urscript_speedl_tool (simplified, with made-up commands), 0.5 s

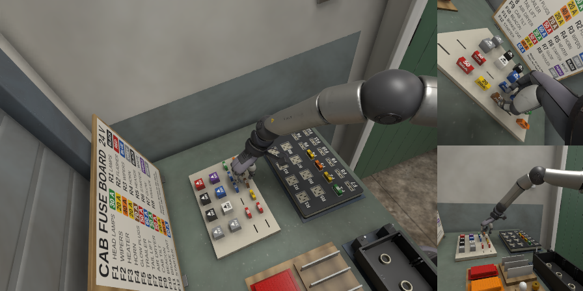R -45 677 403, 0 100 0, -94 0 -35, 10, tips 13 23 104, 13 55 105, 6 36 62, -8 34 55. Base. Camera 737, -15 77 63, 98 19 0

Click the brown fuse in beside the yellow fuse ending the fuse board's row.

speedl(in_tool([-0.001, 0.000, 0.028, 0.00, 0.00, 0.00]), a=5)
rq_move(255)
set_thumb([-0.001, 0.013, 0.000])
set_index([0.002, -0.020, -0.001])
set_middle([0.000, 0.000, 0.000])
set_ring([0.000, 0.000, 0.000])
set_base([0.000, 0.000, 0.000])
